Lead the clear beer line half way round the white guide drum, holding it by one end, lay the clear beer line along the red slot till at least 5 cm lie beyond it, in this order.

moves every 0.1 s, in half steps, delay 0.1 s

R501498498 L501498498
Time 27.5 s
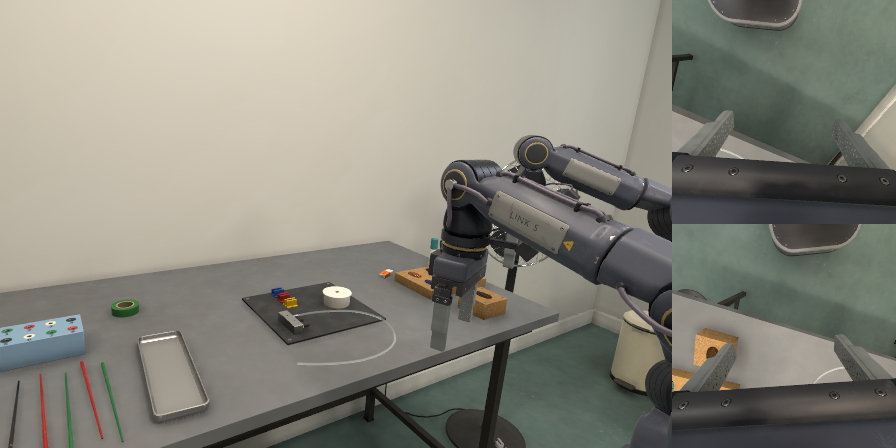C515 R599578480500600500444500417110e671545463 L547586406500600500444500417110e589545342

R501496498 L501496498
R503486499e500488500 L503486499e500488500
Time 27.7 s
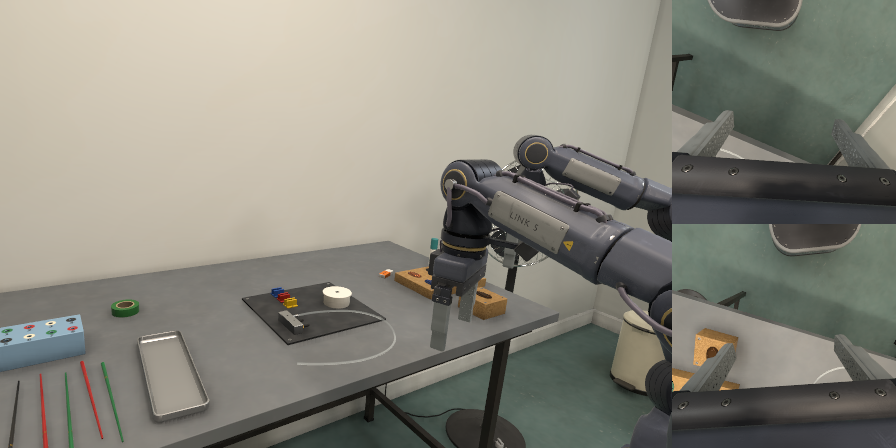C515 R599578480500600500444500417110e671545463 L547586406500600500444500417110e589545342

R503474499e500472500 L503472499e500472500
R503462499e500462500 L503462499e500462500
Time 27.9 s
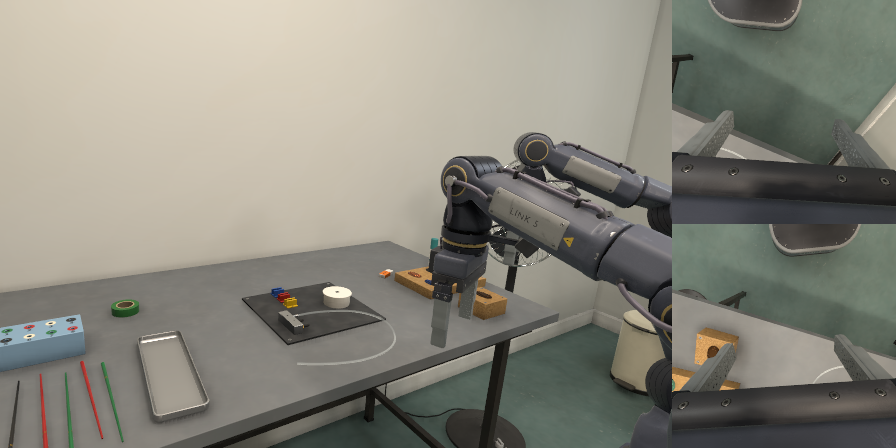C515 R599576480500600500444500417110e671544463 L547584406500600500444500417110e589544342

R501452498e497460501 L501454498e499460502
R501446498e494460501 L501446498e498458503
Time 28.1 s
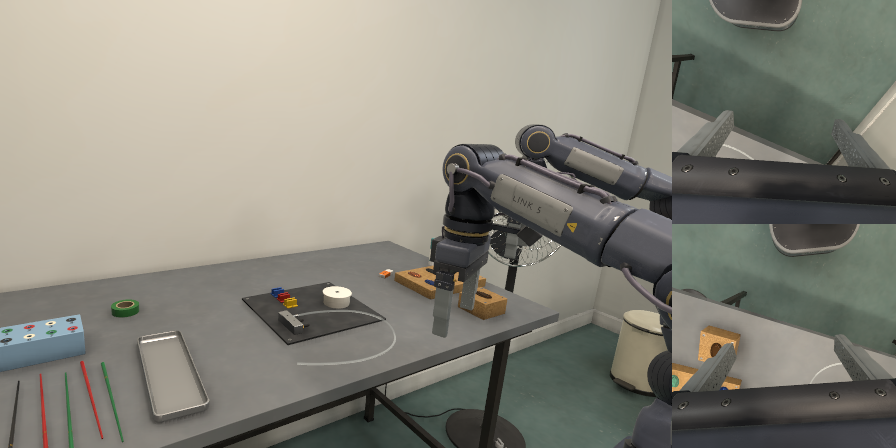C515 R599571480500600500444500417110e671540463 L547579406500600500444500417110e589539342

R501454498e497460501 L501452498e499460502
R503458499e500460500 L503458499e499460502
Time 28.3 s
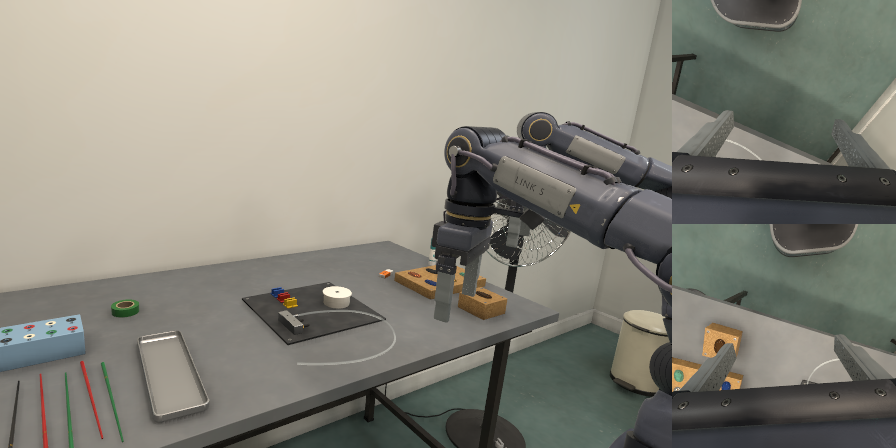C515 R599565480500600500444500417110e670535463 L547573406500600500444500417110e589535343

R503460499e500460500 L503462499e500460500
R501458498e500460500 L501458498e500460500
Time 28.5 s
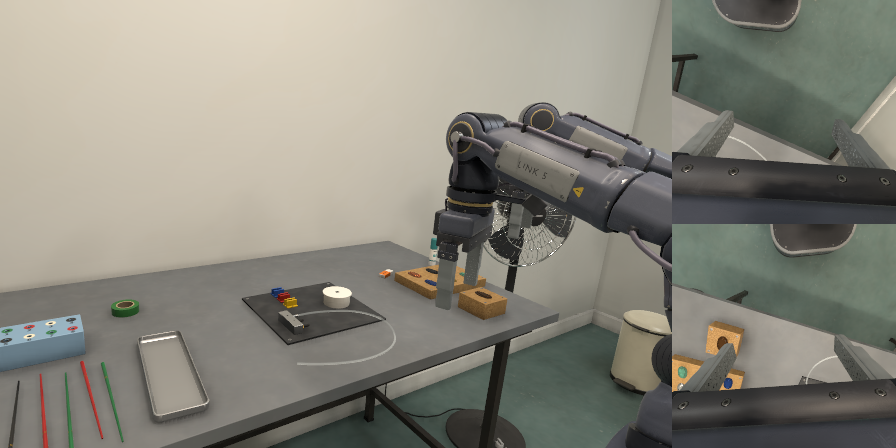C515 R599560480500600500444500417110e670528463 L547568406500600500444500417110e589528343

R501458498e498460499 L501458498e499460502
R501462498e500460500 L501462498e500460500
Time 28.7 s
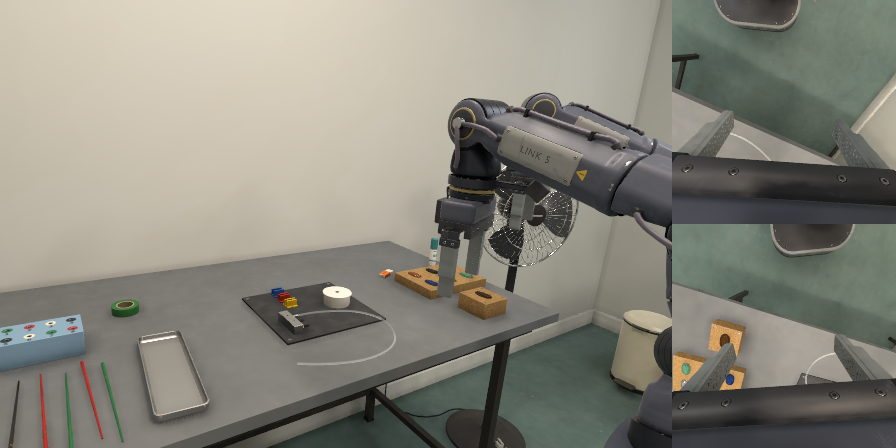C515 R599555480500600500444500417110e670524463 L547563406500600500444500417110e589524343

R501460498e500458500 L503460499e500458500
R503458499e500460500 L503458499e500460500
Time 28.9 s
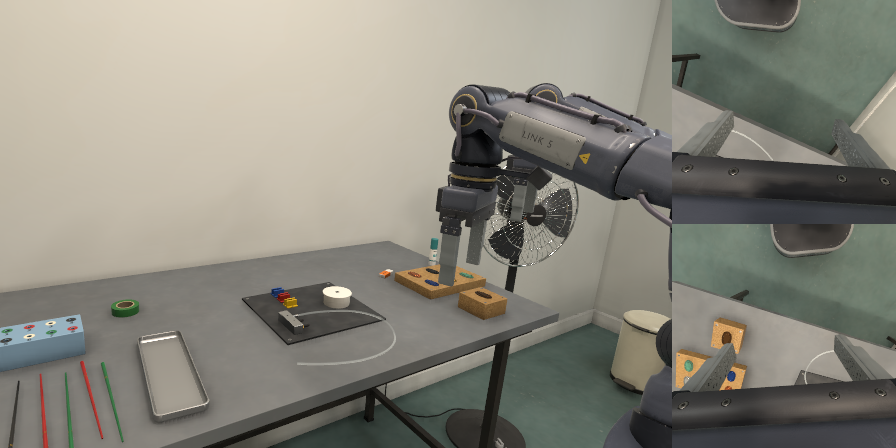C515 R599551480500600500444500417110e670519463 L547559406500600500444500417110e589519343

R503460499e500462500 L501460498e500460500
R501460498e500460500 L501460498e500460500
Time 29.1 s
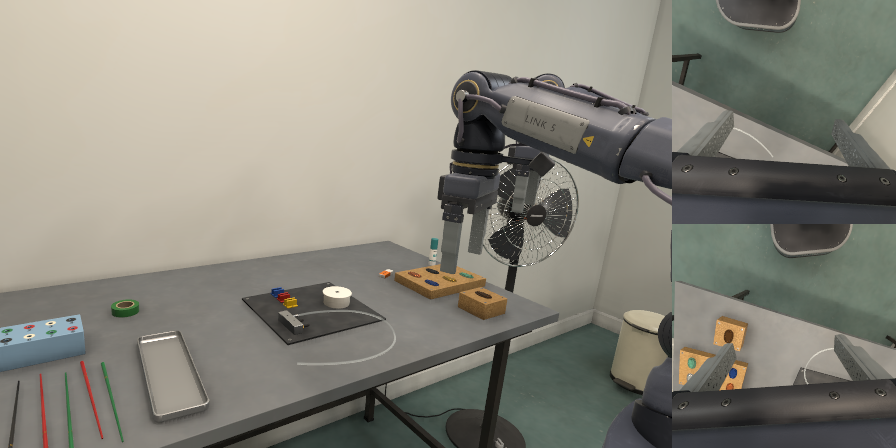C515 R599547480500600500444500417110e670515463 L547554406500600500444500417110e589515343

R501460498e499460502 L501460498e500460500
R501462498e502458501 L501462498e500458500
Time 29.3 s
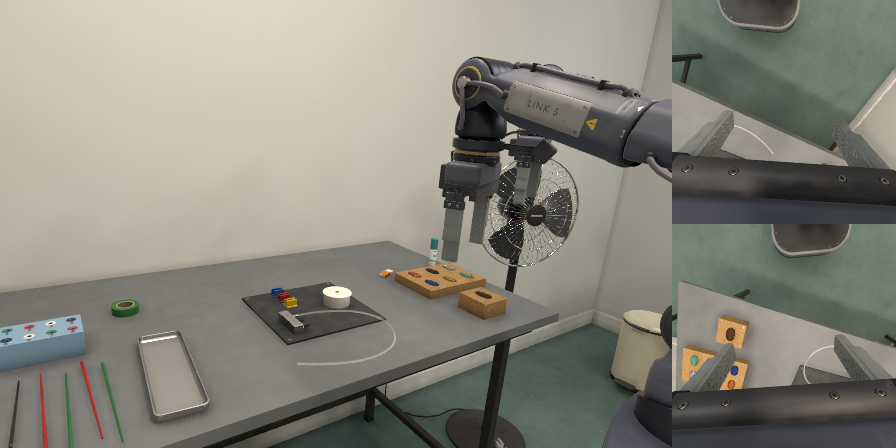C515 R599543480500600500444500417110e670513463 L547551406500600500444500417110e589512343

R503474499e504462500 L503474499e499462497
R503486499e503478499 L503486499e499480497
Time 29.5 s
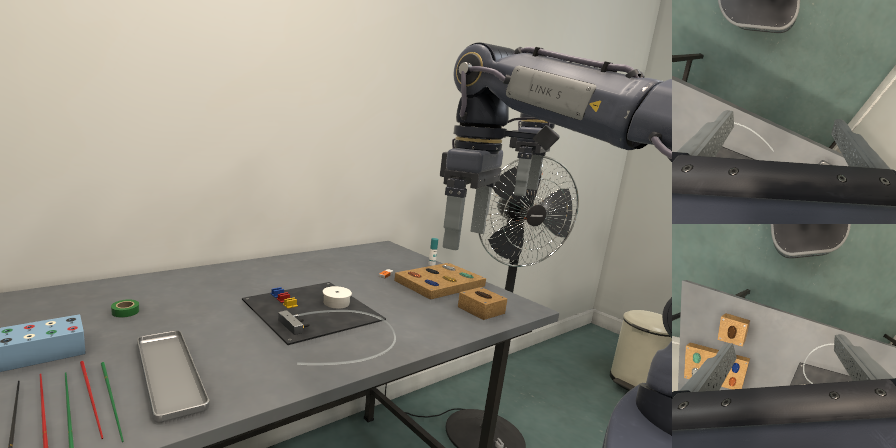C515 R599539480500600500444500417110e671506463 L547547406500600500444500417110e589506342

hold
L501498498
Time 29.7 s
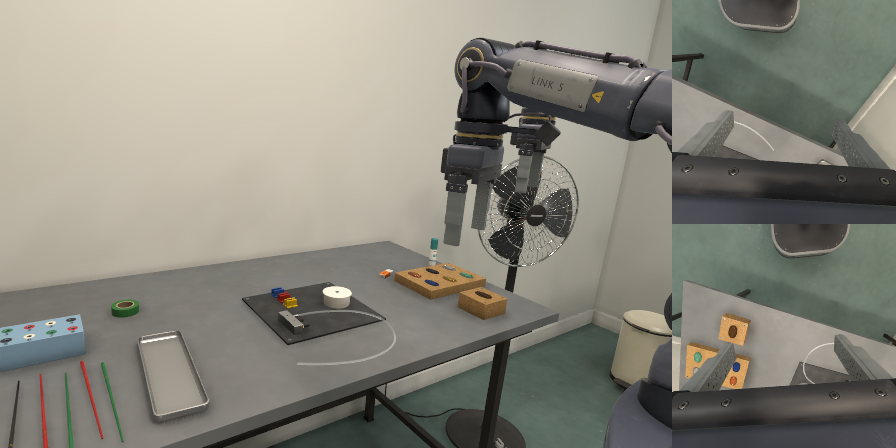C515 R599539480500600500444500417110e671505463 L547547406500600500444500417110e589505342

hold
hold
B501501500
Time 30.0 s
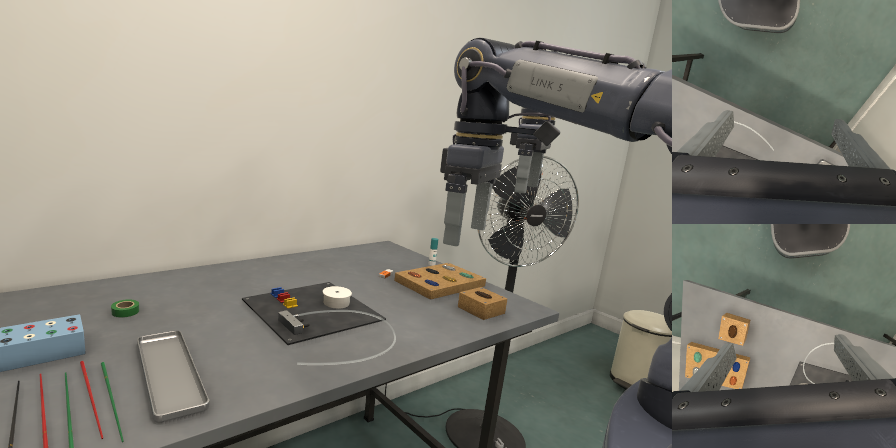C515 R599539480500600500444500417110e671505463 L547547406500600500444500417110e589505342

B505504500
B513508499
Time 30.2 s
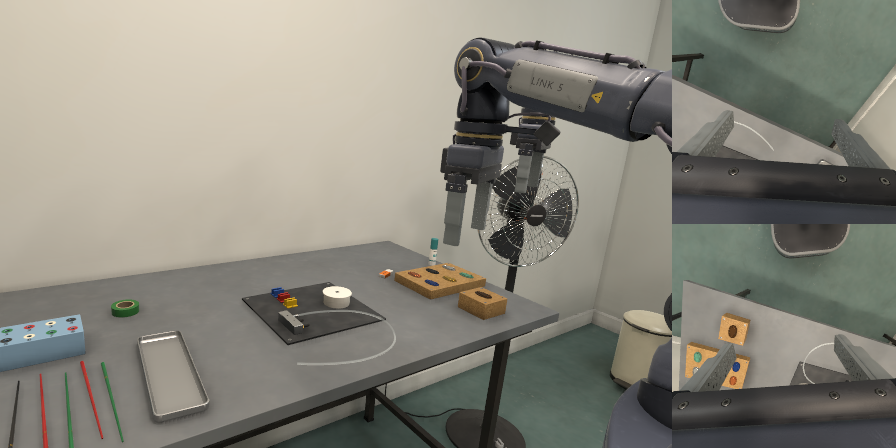C515 R599539480500600500444500417110e671505463 L547547406500600500444500417110e589505342

B521514498
B529519498
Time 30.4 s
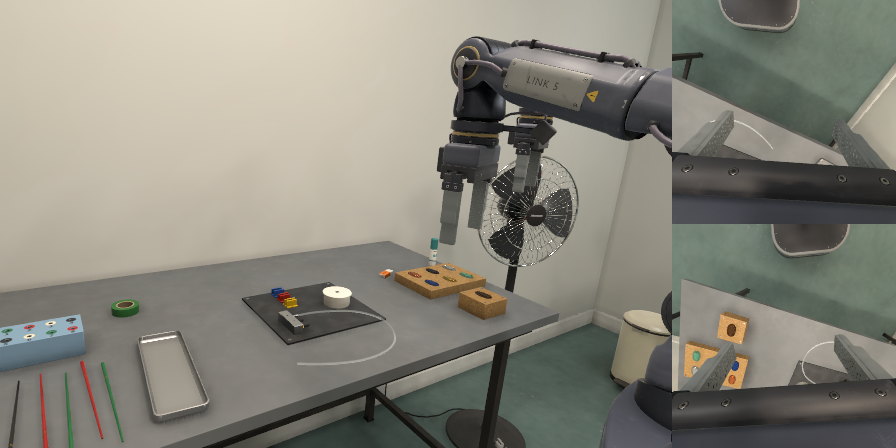C515 R596539480500600500444500417110e668505463 L544546406500600500444500417110e585505342

B536524497
B541528497
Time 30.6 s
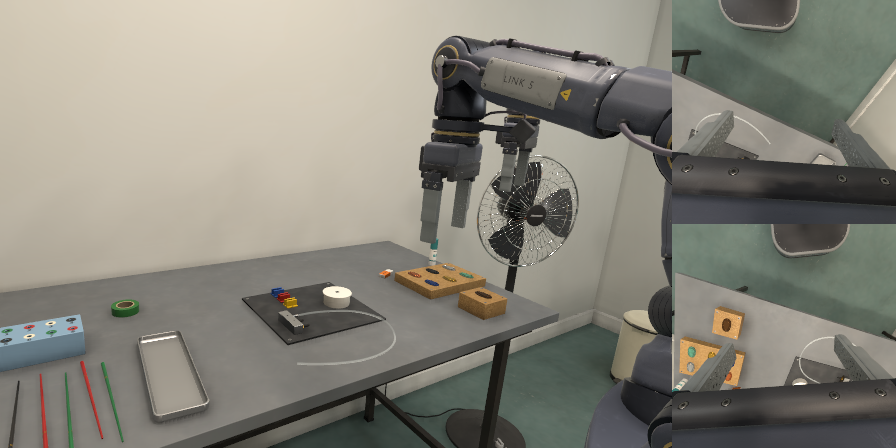C515 R589539480500600500444500417110e661505463 L537547407500600500444500417110e578505343

B547531496
B552534496
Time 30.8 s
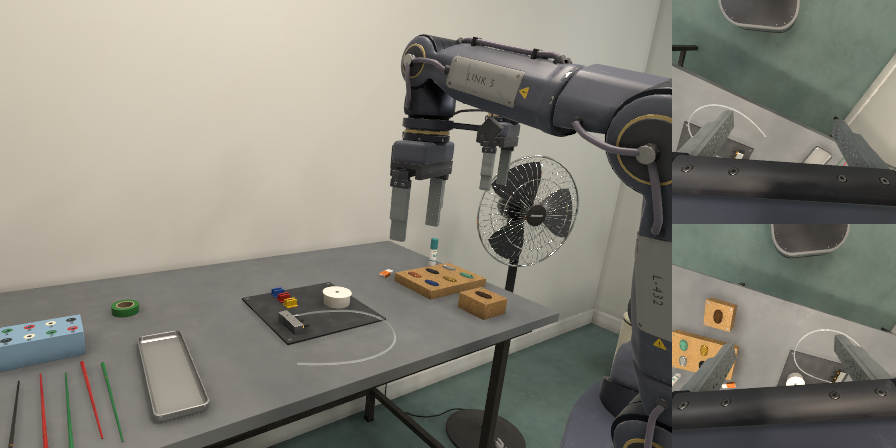C515 R576539481500600500443500418110e644505463 L523547407500600500443500418110e560505343

B553535496
B556538496
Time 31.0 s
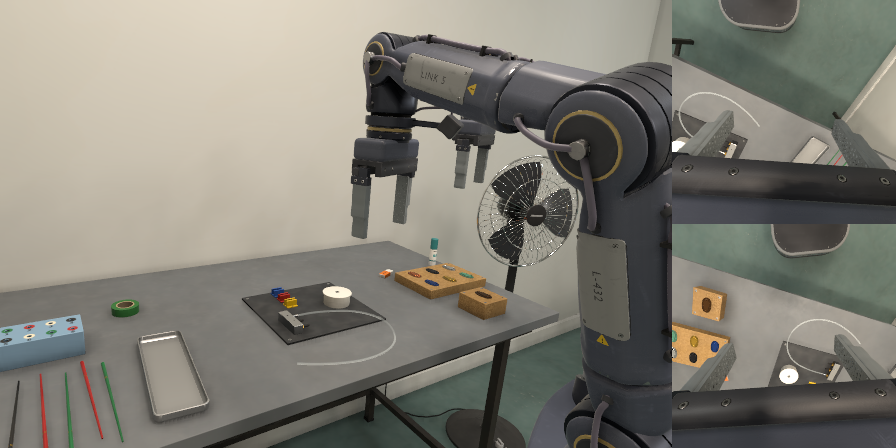C515 R562539481500600500443500418110e630505463 L509547408500600500443500418110e546505344

B556538496
B557537495
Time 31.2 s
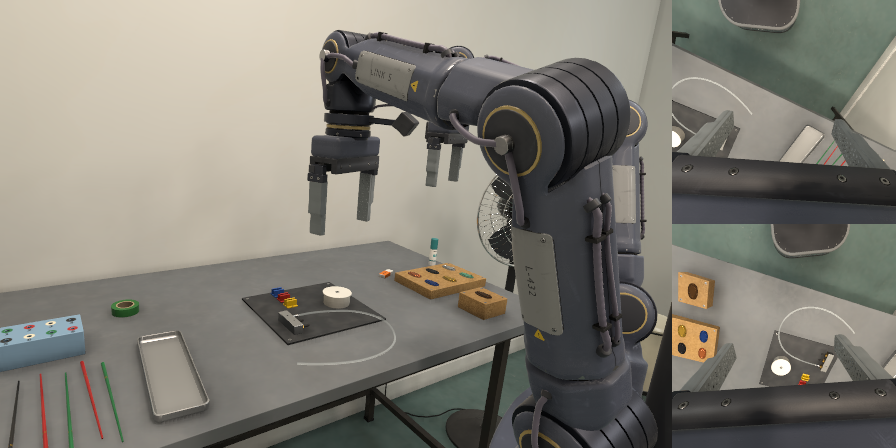C515 R551539482500600500442500418110e623505463 L498547409500600500442500418110e538505344

B553534496
B551534496
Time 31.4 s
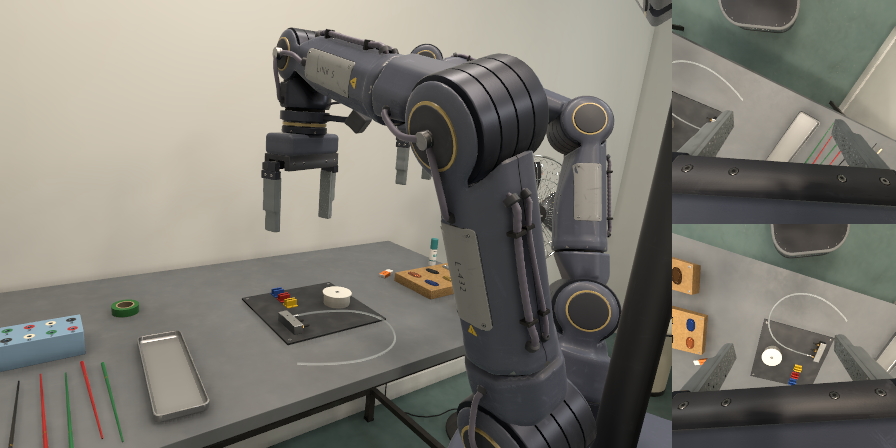C515 R533539483500600500441500419110e602505464 L479547411500600500441500419110e516505346

B546532496
B540527497
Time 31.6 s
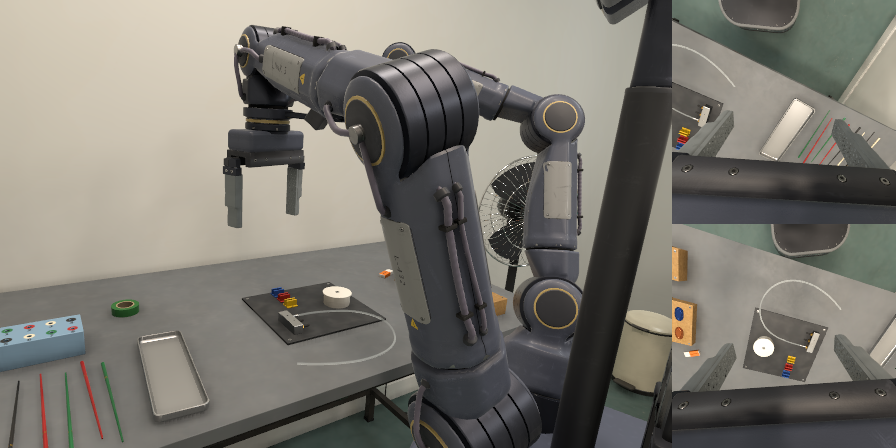C515 R524539484500600500441500419110e595505464 L469547412500600500441500419110e509505346

B536524498
B528518498
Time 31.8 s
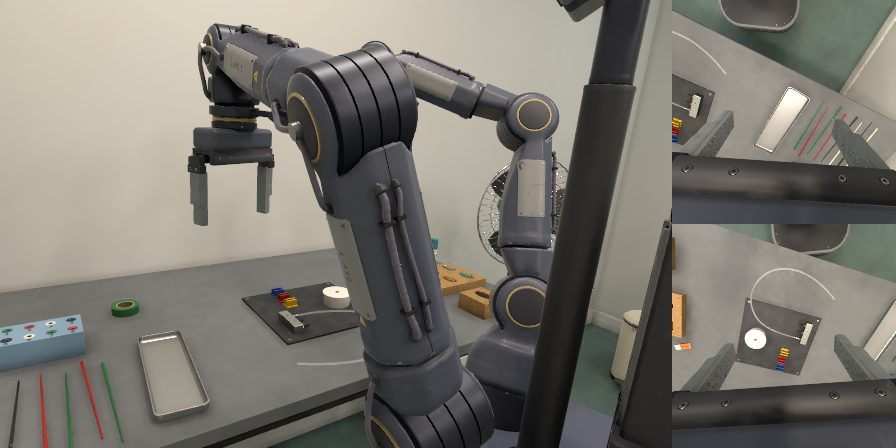C515 R513539484500600500441500420110e585505464 L458547412500600500441500420110e498505347

B520513498
B513509499
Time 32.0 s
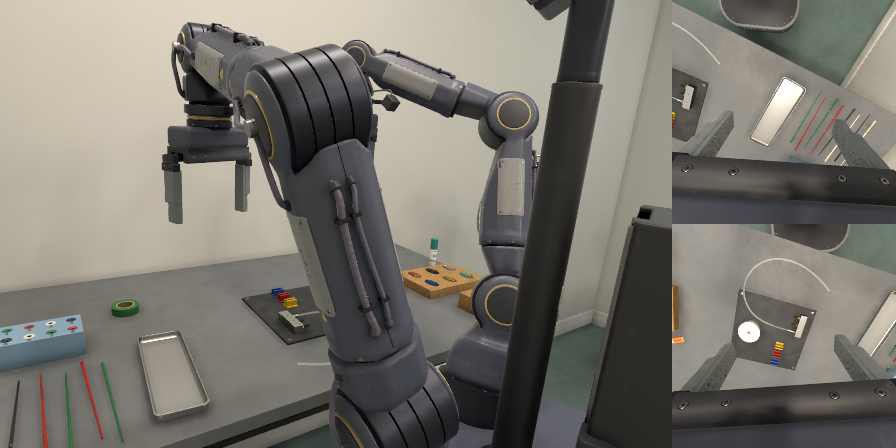C515 R504539485500600500440500420110e575505465 L449547413500600500440500420110e488505348

hold
hold
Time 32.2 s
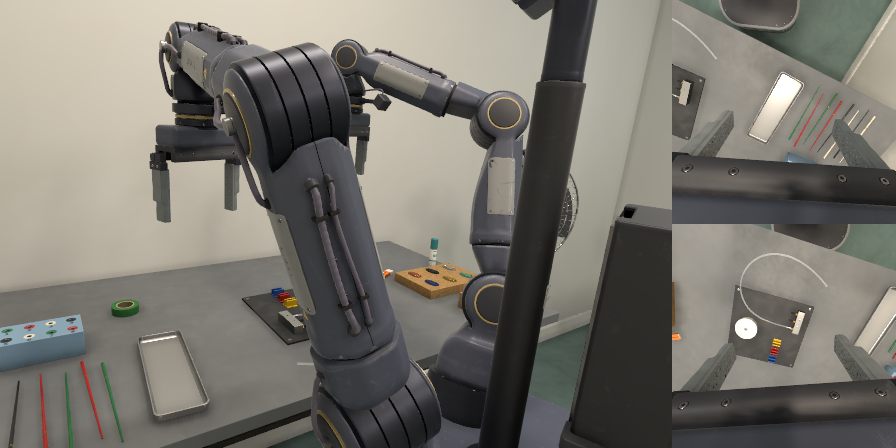C515 R502539485500600500440500420110e574505465 L446547413500600500440500420110e486505348

hold
hold
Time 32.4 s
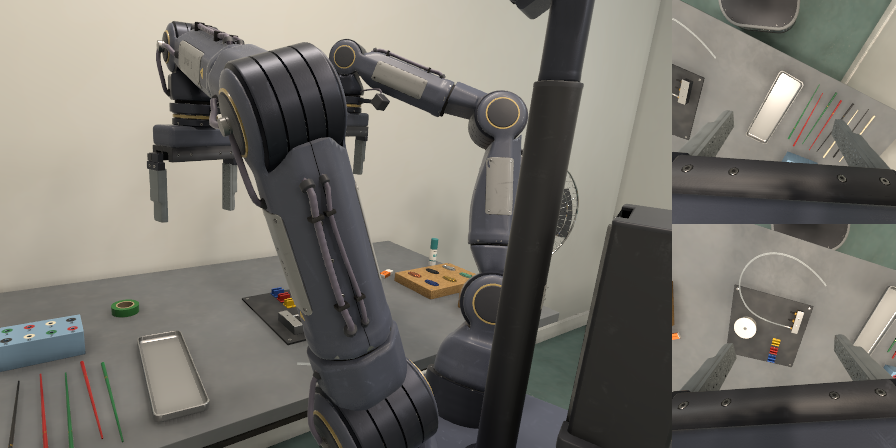C515 R502539485500600500440500420110e574505465 L447547413500600500440500420110e486505348

hold
hold
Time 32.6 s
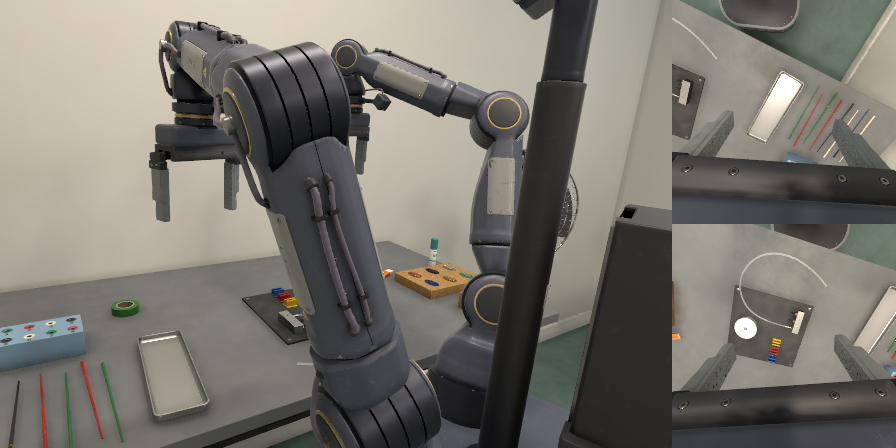C515 R502539485500600500440500420110e574505465 L447547413500600500440500420110e486505348

hold
R500506496500506500460
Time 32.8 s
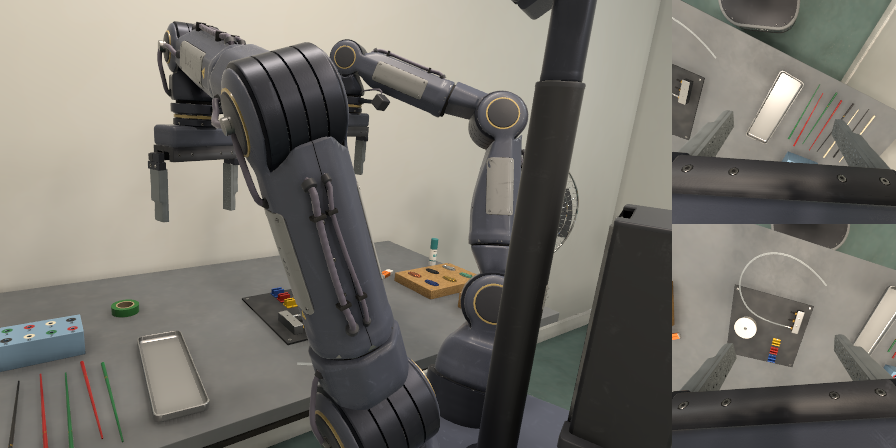C515 R502539485500600500440500420110e573505465 L447547414500600500440500420110e486505348

R498516492500514500460
R497532486500524500460
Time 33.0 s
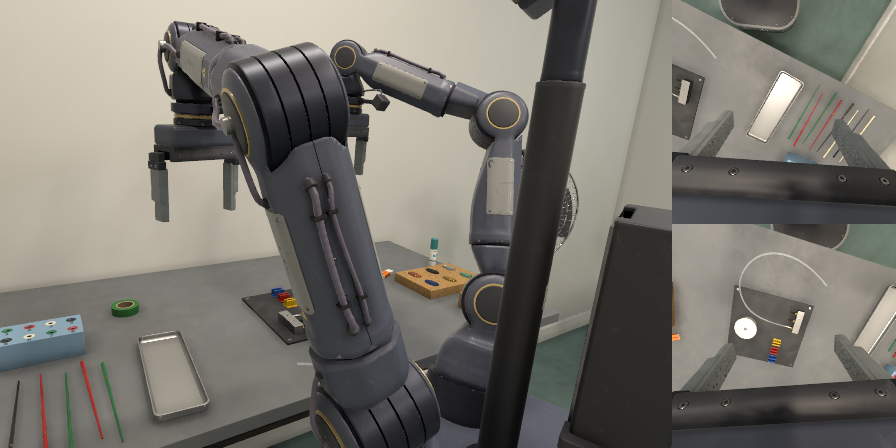C515 R502540485500600500439500421110e574505465 L447547414500600500440500420110e486505348

R497548479500536500460
R492564471500550500460
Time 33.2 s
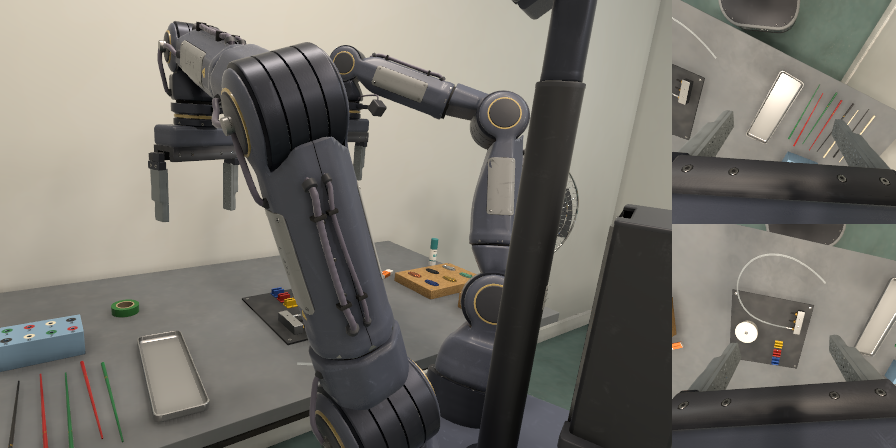C515 R502543483500600500432500427092e574505464 L447547414500600500440500420110e486505348

R489580465500562500460
R487594461502570501470
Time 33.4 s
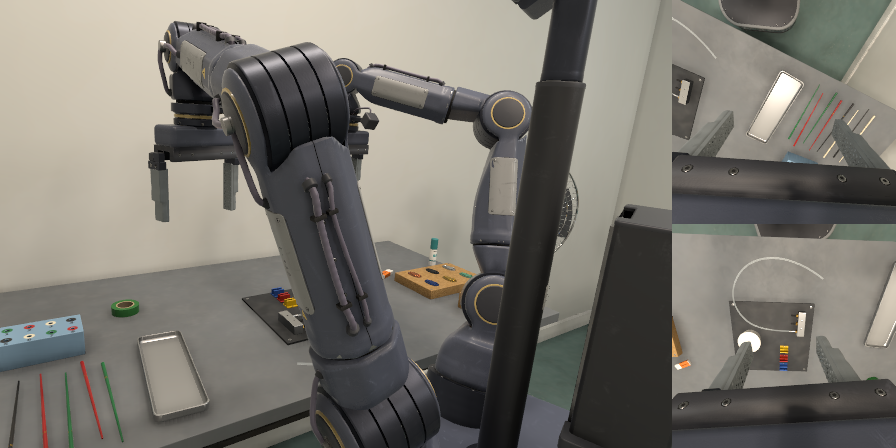C515 R501550481501600500420500440063e575505464 L447547413500600500440500420110e486505348

R488602459501578503500
R489602457499580502500
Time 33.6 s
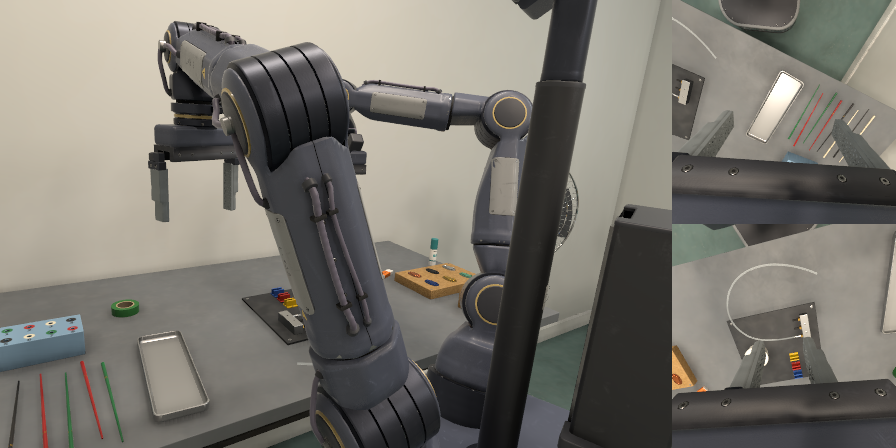C515 R499564475501600500404501470033e576505463 L447547413500600500440500420110e486505348

R488602456500580500500
R486602455500580500500
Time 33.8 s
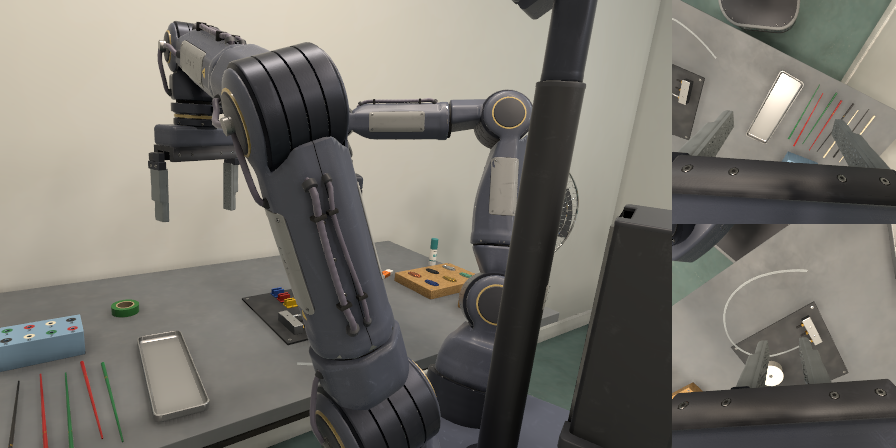C515 R497575471501600500400501501033e573505463 L447547413500600500440500420110e486505348

R487600458501578503500
R487602458501580503500
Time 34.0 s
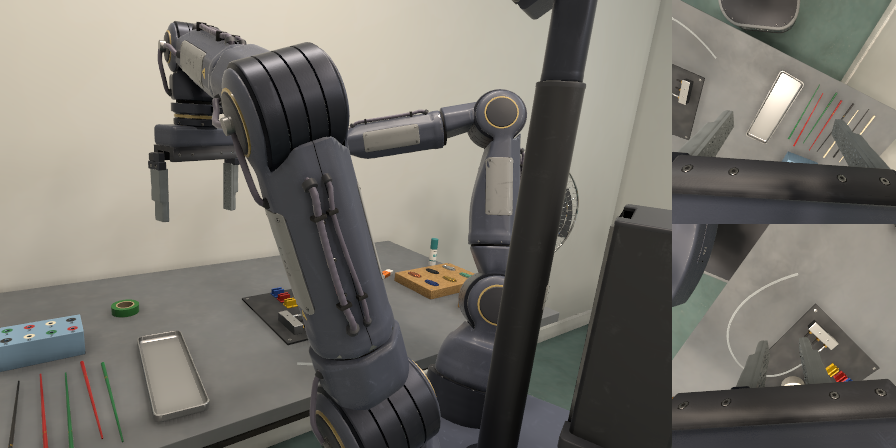C515 R496584467501600500403501523033e571505463 L447547413500600500440500420110e486505348

R488600459500578500500
R488596459500574500500
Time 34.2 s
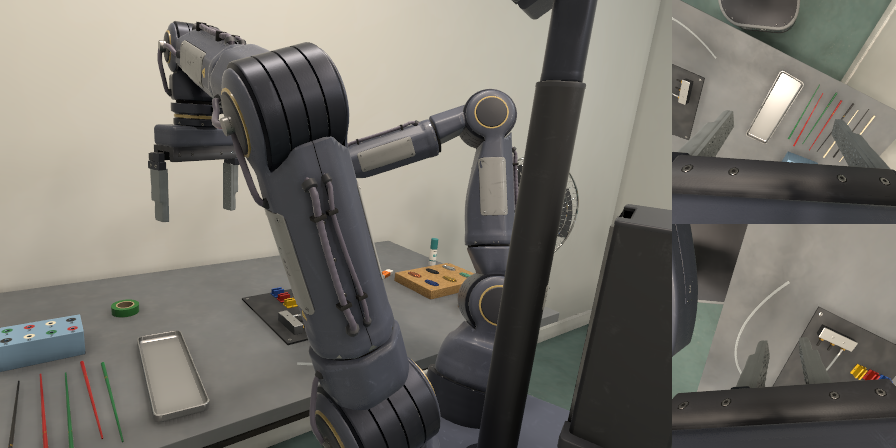C515 R494598461500600500418500558033e562505463 L447547413500600500440500420110e486505348

R489586465499568502500
R492570471501556503500
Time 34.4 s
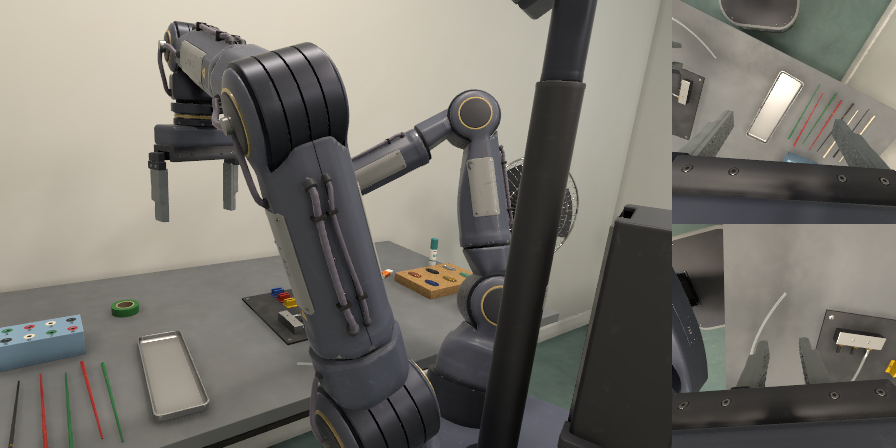C515 R493606458501600500432500573033e558506462 L447547413500600500440500420110e486505348

R494554477501544503500
R496536483500530500500
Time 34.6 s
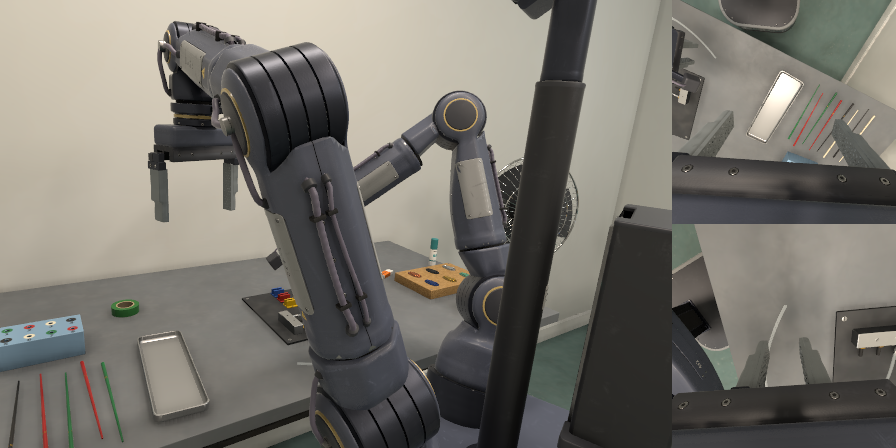C515 R492615455501600500450500587033e552507460 L447547413500600500440500420110e486505348

R499520490500516500500
R500508496499508502500
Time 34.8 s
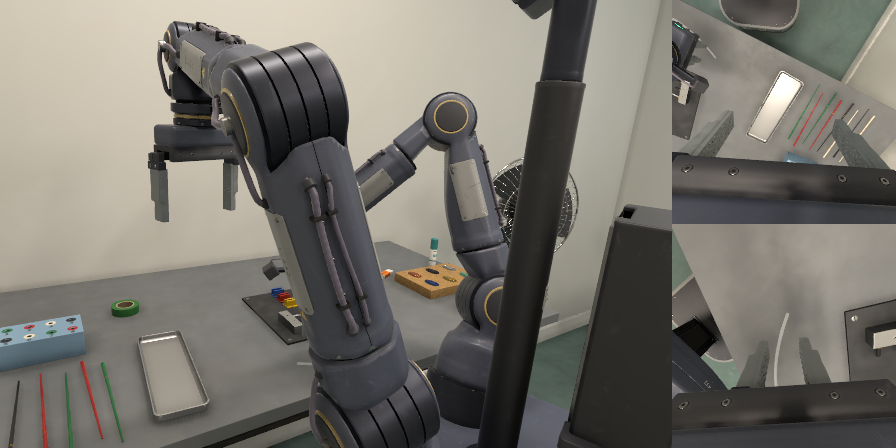C515 R491620453501600500462500593033e547508459 L447547413500600500440500420110e486505348

hold
hold
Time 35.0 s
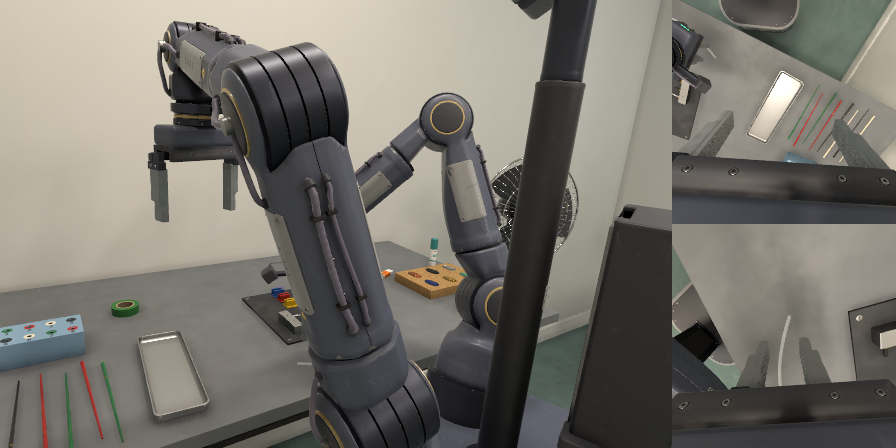C515 R491620452500600500464500593033e547508459 L447547413500600500440500420110e486505348

hold
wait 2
R503498499
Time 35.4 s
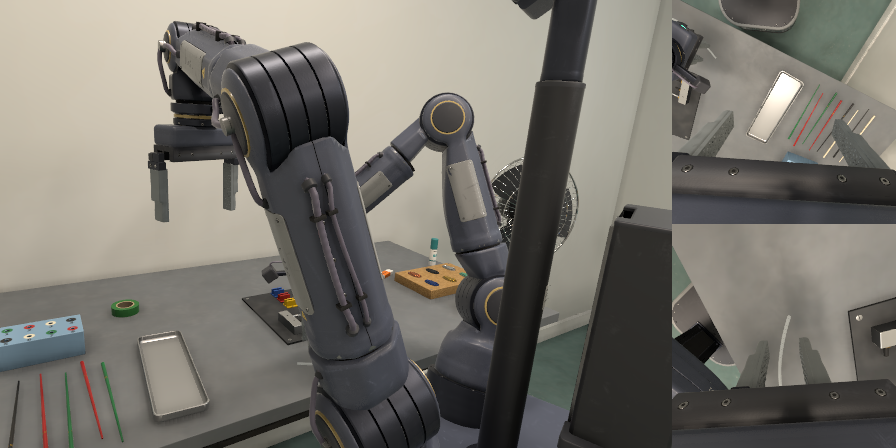C515 R491620453500600500464500593033e547508459 L447547413500600500440500420110e486505348

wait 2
R503520499e482502484
R504540498e466506476
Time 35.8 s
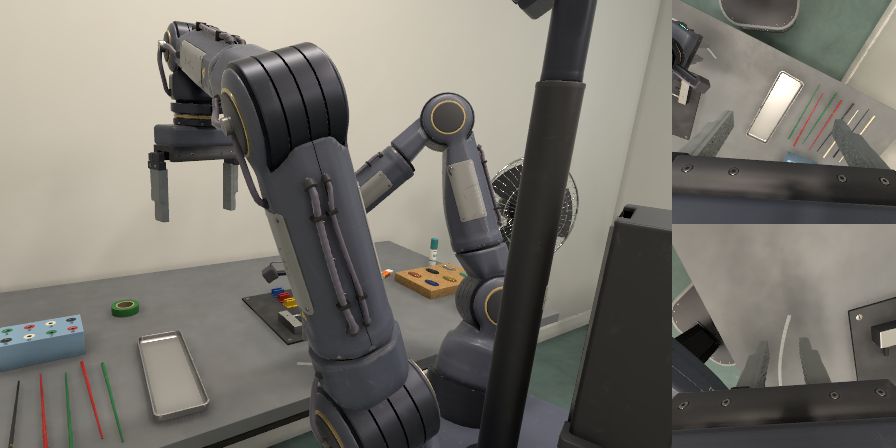C515 R491621453500600500464500593033e546508457 L447547413500600500440500420110e486505348

R504544498e462510478
R506540499e465510480
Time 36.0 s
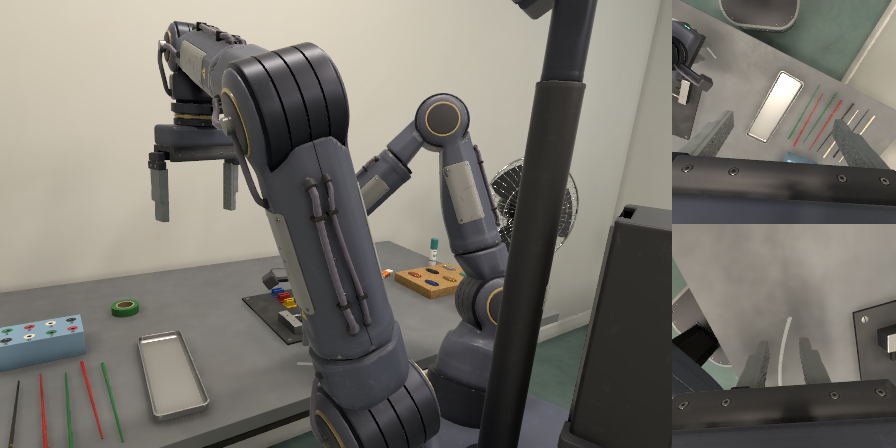C515 R491625452500600500464500593033e544508456 L447547413500600500440500420110e486505348

R506530499e474508485
R503518499e482506488
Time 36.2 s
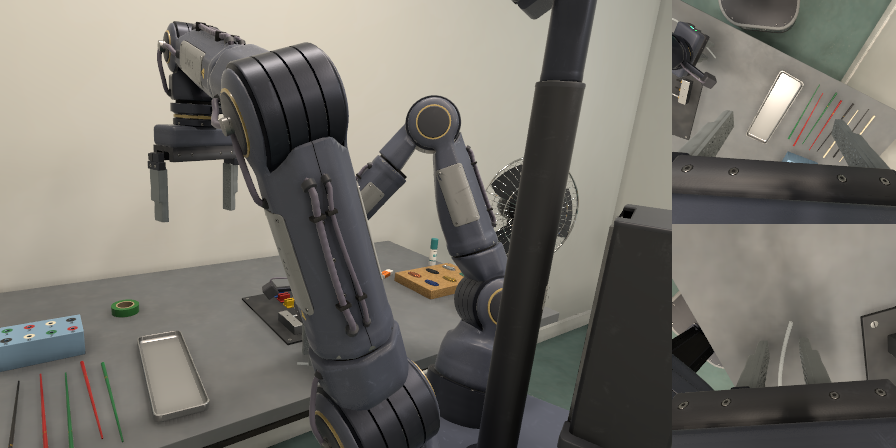C515 R491629452500600500464500593033e540509454 L447547413500600500440500420110e486505348

R502508501
hold
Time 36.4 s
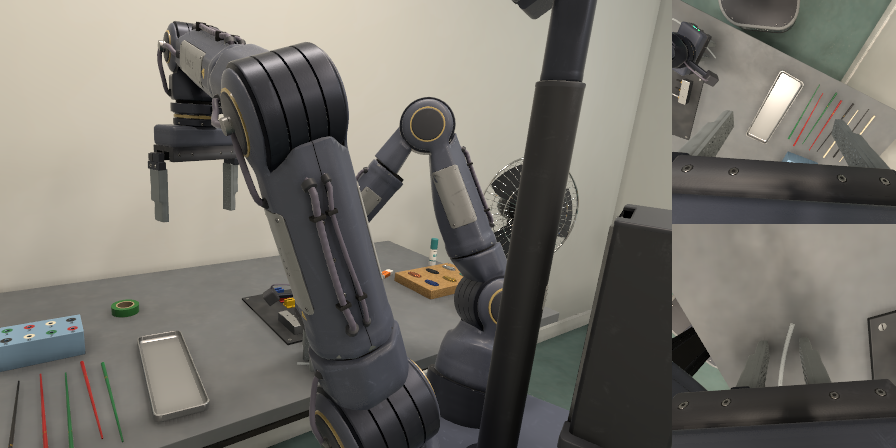C515 R492632452500600500464500593033e538510452 L447547413500600500440500420110e486505348

hold
R502498501500500500467
hold
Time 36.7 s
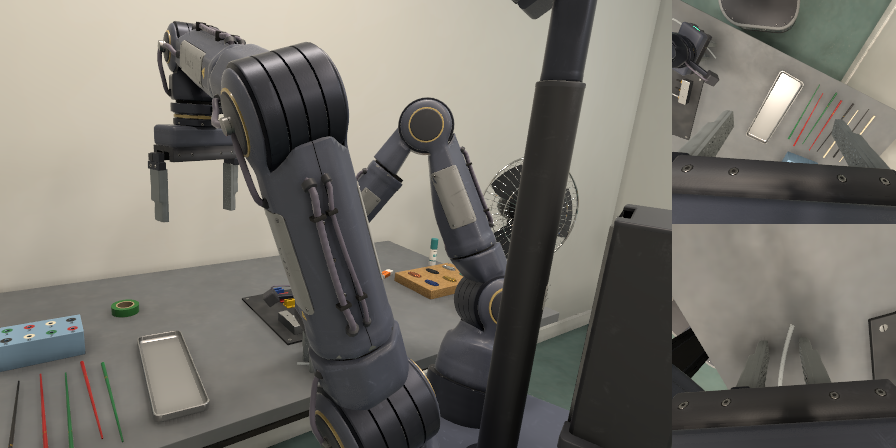C515 R492632452500600500464500593033e537510452 L447547413500600500440500420110e486505348

hold
hold
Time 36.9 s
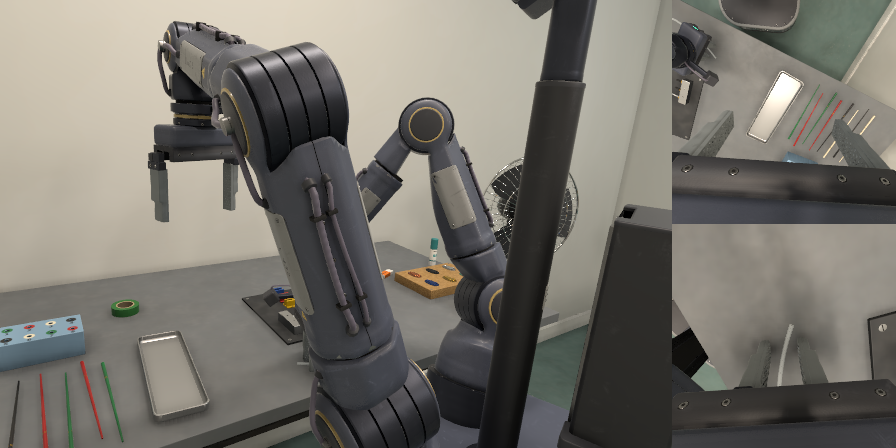C515 R492632453500600500464500593022e538510452 L447547413500600500440500420110e486505348

hold
hold
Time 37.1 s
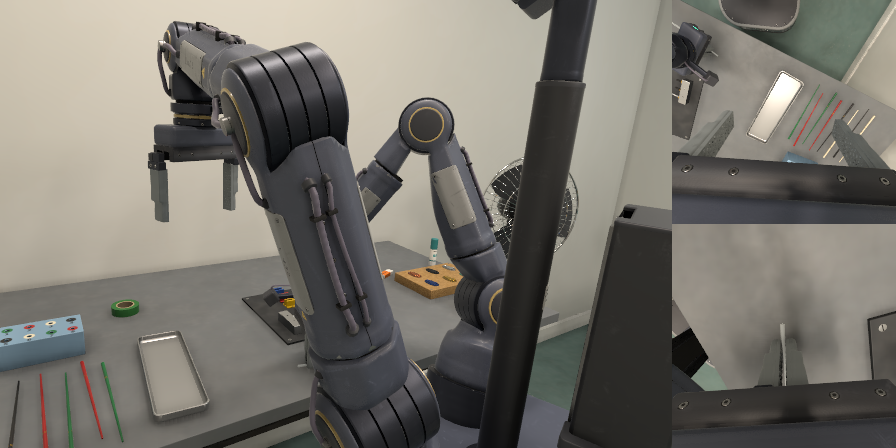C515 R492632453500600500464500593004e538510452 L447547413500600500440500420110e486505348

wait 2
R511496505500492504500
R523490512496482509500
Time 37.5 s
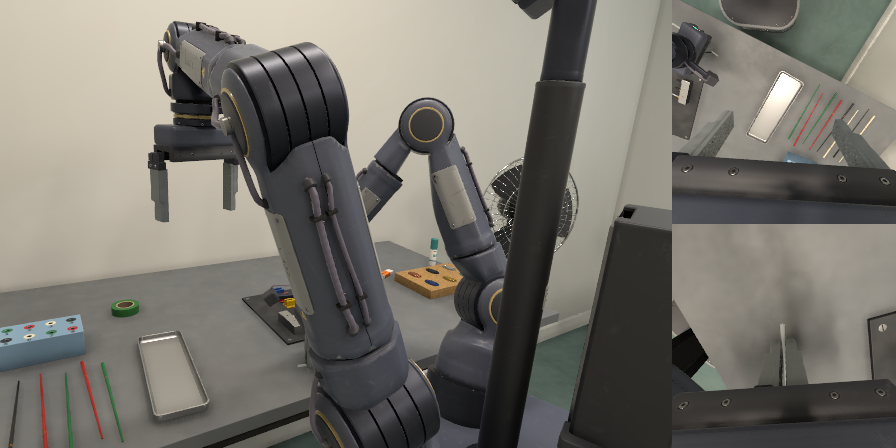C515 R492632453500600500464500593004e538510452 L447547413500600500440500420110e486505348

R542480527490466520500
R559474538485450524500
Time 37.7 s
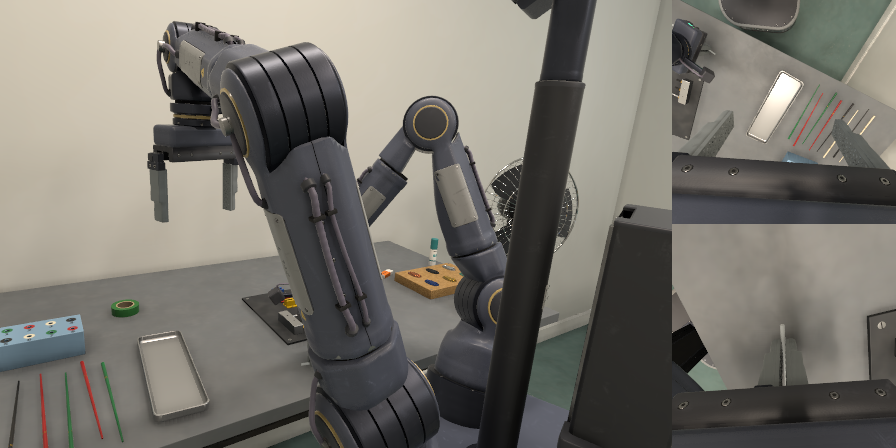C515 R494631454497600499458500591004e541509455 L447547413500600500440500420110e486505348

R567472543481444521500
R568472546481444519500
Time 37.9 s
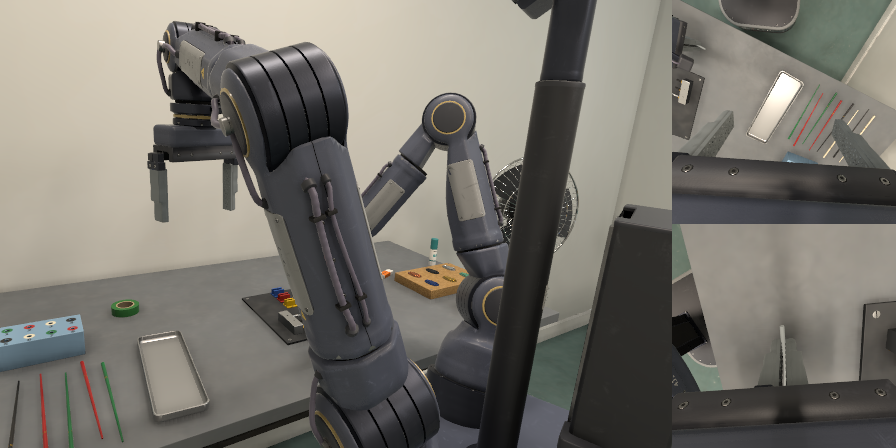C515 R500628458488599491442500581004e553507463 L447547413500600500440500420110e486505348

R570472547482442517500
R577472550482438512500
